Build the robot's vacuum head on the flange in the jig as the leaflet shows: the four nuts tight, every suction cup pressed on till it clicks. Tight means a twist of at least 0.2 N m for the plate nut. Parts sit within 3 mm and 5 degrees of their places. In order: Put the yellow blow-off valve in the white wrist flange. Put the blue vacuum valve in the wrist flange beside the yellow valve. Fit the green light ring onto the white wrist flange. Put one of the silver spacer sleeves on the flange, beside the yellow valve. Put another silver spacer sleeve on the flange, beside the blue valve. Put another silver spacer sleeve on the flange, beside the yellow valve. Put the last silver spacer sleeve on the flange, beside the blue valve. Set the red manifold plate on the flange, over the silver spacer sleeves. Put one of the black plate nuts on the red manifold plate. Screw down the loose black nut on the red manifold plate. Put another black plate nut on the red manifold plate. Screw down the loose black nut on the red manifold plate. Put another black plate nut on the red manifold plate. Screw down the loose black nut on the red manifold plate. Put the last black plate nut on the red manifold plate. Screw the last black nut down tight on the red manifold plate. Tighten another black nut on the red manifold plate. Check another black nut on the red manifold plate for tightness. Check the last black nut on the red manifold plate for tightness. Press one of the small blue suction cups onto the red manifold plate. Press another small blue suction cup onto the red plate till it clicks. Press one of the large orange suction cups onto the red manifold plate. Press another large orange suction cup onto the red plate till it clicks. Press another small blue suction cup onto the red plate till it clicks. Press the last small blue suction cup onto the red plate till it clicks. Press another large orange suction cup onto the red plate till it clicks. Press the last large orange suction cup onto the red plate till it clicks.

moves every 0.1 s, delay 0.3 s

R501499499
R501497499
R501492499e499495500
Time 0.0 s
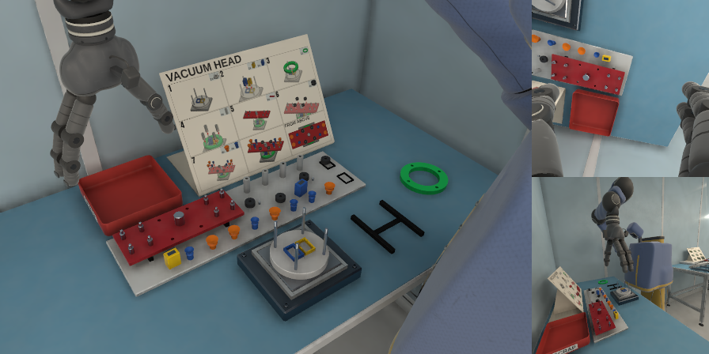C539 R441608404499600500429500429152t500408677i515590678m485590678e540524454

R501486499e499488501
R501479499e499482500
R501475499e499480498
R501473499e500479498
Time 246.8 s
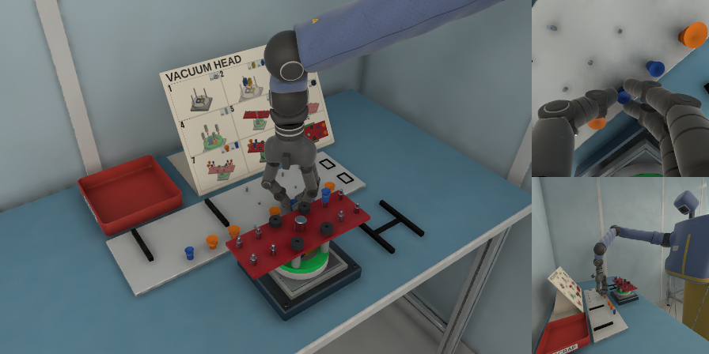C539 R514680453505600499597495477005t500486676i515513678m485514678e605544436

R499487498
R500475498e503485496
R502460494500498500500
R505448489500496500500
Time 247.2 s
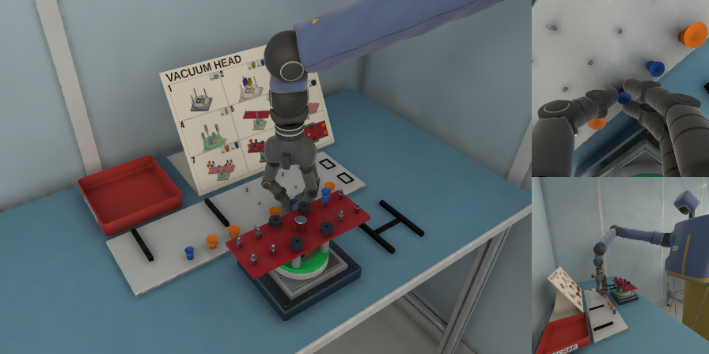C539 R514680453505600499597495477005t500486676i515513678m485514677e605544436

R509444481500494500500
R512446473500491499500e519466488
R516452466500488499500e520468487
R519458460499486499500e523472487
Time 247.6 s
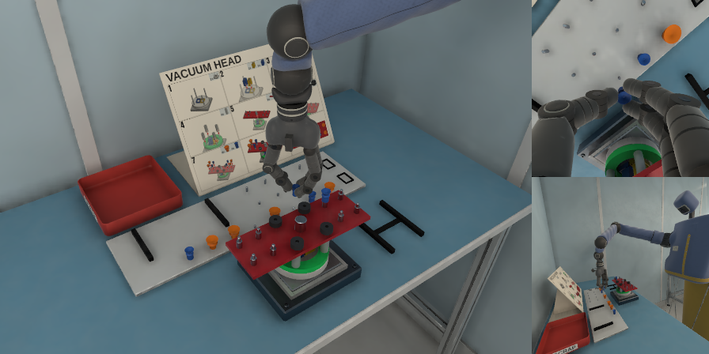C539 R515665451504600499598496480005t500486676i515513678m485514677e609534433

R522467455499485499500e525478488
R524476451499484499500e525483490
R523492452499483499500e520492494
R521506457499485499500e515500499
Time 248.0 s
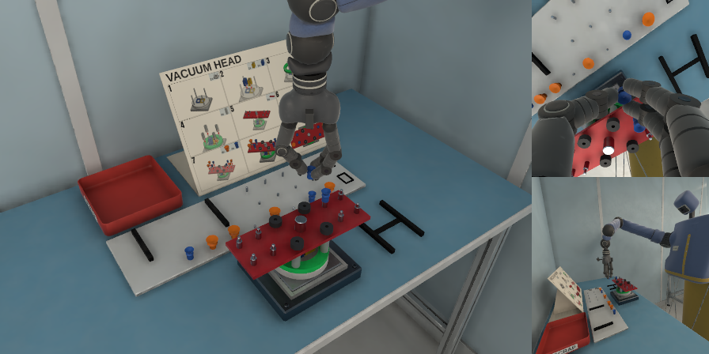C539 R522644437504600501600496496005t500486676i515513678m485514677e619519427

R513515471498490499500e507507503
R505517486498495499500
R501512495
R500505497500500500500
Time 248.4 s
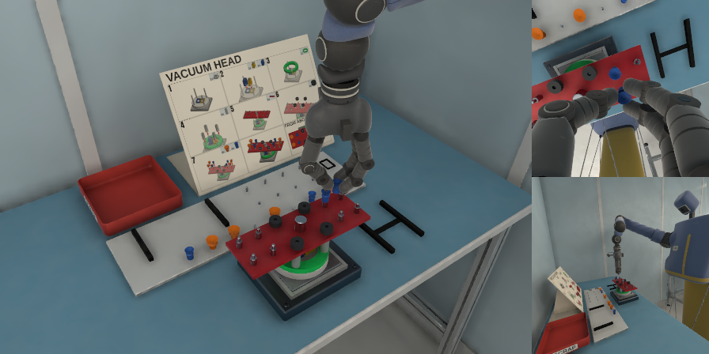C539 R532640418504600503598495520005t500486676i515513678m485514677e629514424

hold
hold
hold
hold
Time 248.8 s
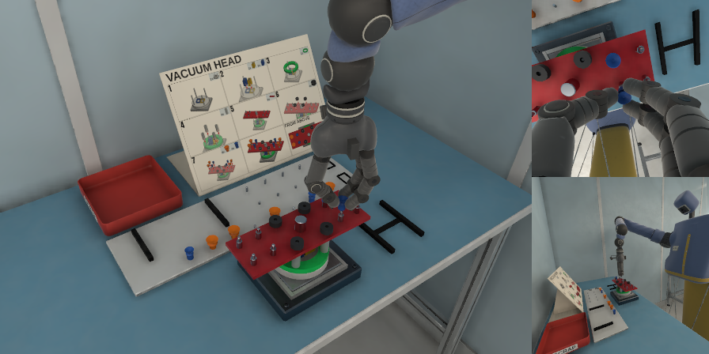C539 R534645415505600501597495524005t500486676i515513678m485514677e628517425

hold
R500500499
R500502499
R500503499
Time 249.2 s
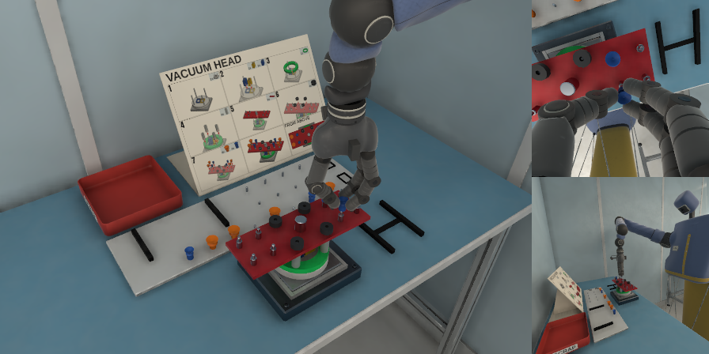C539 R534645414505600501597495524005t500486676i515513678m485514677e628517425

R499503499
R499504499
R499504498
R500503498
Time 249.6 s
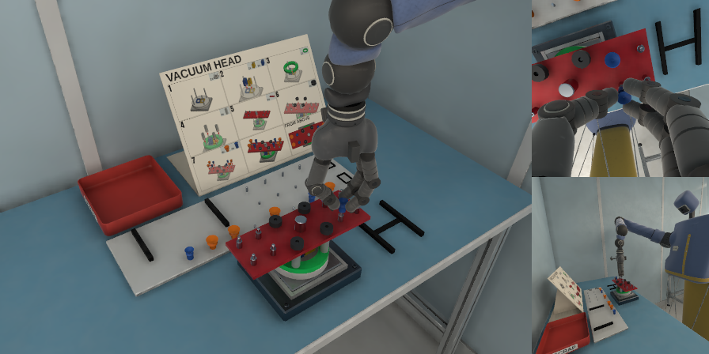C539 R534647415505600501597495524005t500486676i515513678m485514677e628518426

R500503499
R500503499
R500504499
R500499499
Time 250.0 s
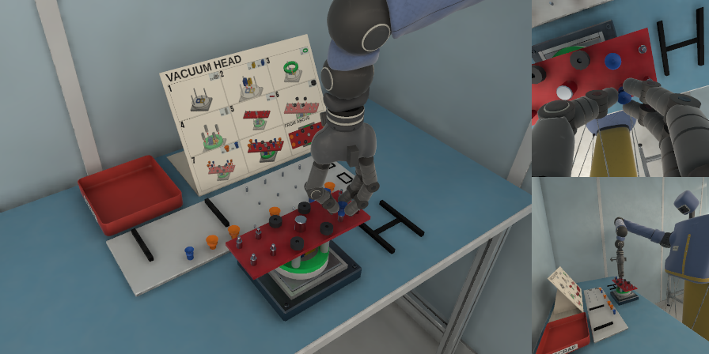C539 R534649415505600501597495524005t500486676i515513678m485514677e628519426

R500498499
hold
hold
hold
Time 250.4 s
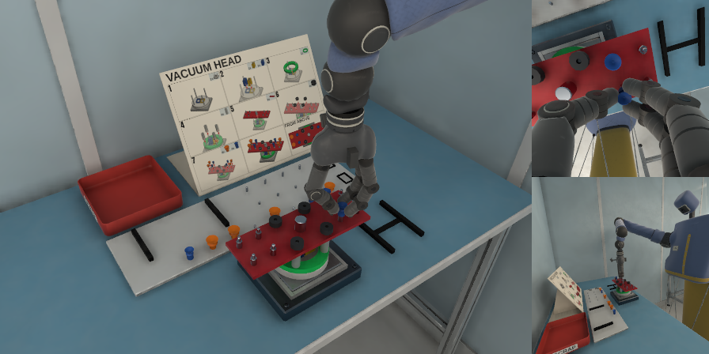C539 R534649415505600501597495524004t500487676i515512677m485514677e627519427

hold
Rt500506498i500495498m500494498
Rt500502499i500498499m500498499
R500498498t500499500i500501500m500501500
Rt500498500i500502500m500502500
Rt500497500i500503500m500503500
Ri500503500m500503500
hold
Rm500501500
Ri500501500m500499500
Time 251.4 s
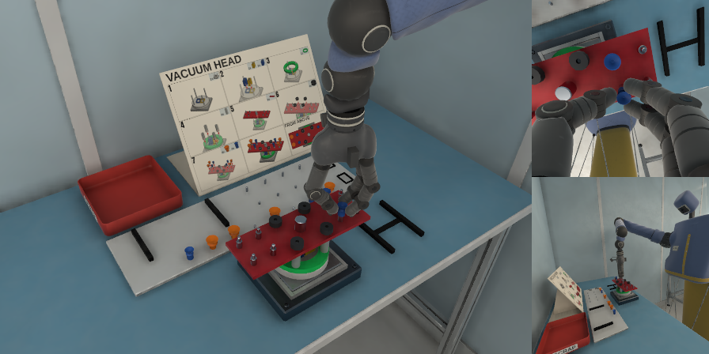C539 R534649415505600501597495524009t500484676i515514678m485516677e628519426

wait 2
R499489499t500495500i500506500m500504500
R496479502t500494500m500505500
R486476512500501500500i500505500m500505500
R475481523t500497501m500503501
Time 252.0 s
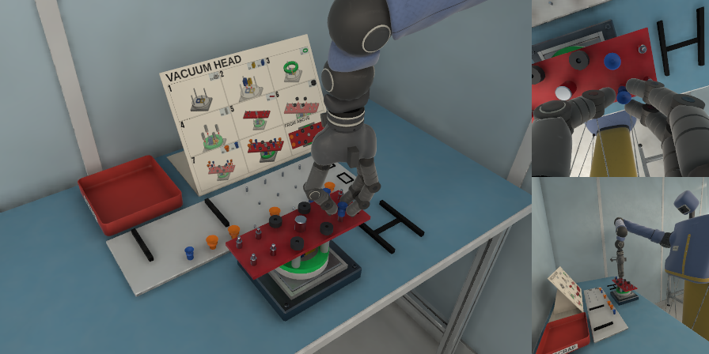C539 R534649415505600501597495524012t500482676i515517678m485517677e628519426

R465492533500502500500e471499502
R459504539500502500500e463505505
R460517539500502500500e460515508
R464528536501502500500e461522510
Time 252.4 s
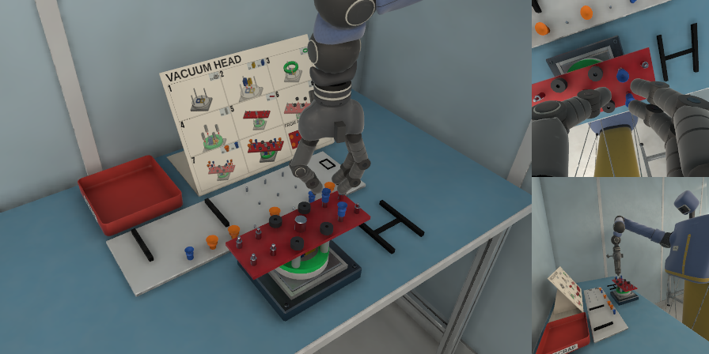C539 R526640422505600501597495523024t500476676i515522678m485523678e625516425

R470539529e464528511
R476546522501501501500
R484549515
R491547508502501501500
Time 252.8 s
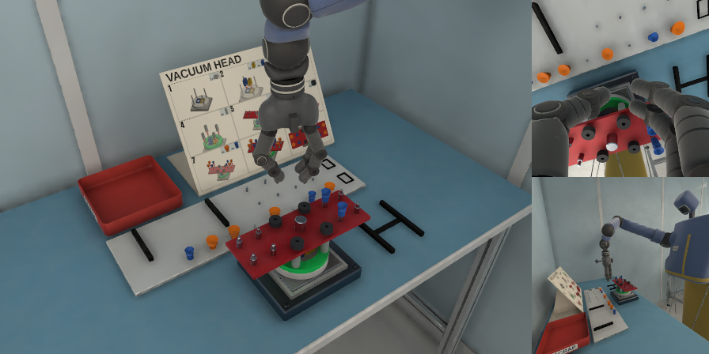C539 R510650439506600500598495520025t500476677i515522678m485523678e608520428

R495536503
R498523500
R500510498
R500503497
